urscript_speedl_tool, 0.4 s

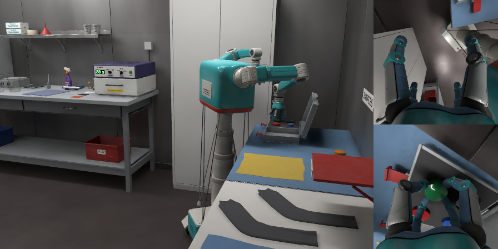R 619 567 2317, -1 100 0, 82 1 -57, 40, tips 0 -26 122, 27 0 122, 0 27 122, -26 0 122. L 496 340 2541, 0 100 1, 27 0 -96, 126, tips 0 73 123, 73 0 123, 0 -73 123, -73 0 123. Base. Camera 628, 0 25 97, 100 1 0

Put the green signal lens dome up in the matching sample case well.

speedl(in_tool([0.000, 0.000, 0.000, 0.00, 0.00, 0.00]), a=5) # right
rq_move(153) # right
set_thumb([0.000, -0.020, 0.002]) # right
set_index([0.022, 0.000, 0.002]) # right
set_middle([0.000, 0.022, 0.002]) # right
set_ring([-0.022, 0.000, 0.002]) # right
speedl(in_tool([0.000, 0.000, 0.000, 0.00, 0.00, 0.00]), a=5) # left
rq_move(0) # left
set_thumb([0.000, 0.000, 0.000]) # left
set_index([0.000, 0.000, 0.000]) # left
set_middle([0.000, 0.000, 0.000]) # left
set_ring([0.000, 0.000, 0.000]) # left
set_base([0.000, 0.000, 0.000])
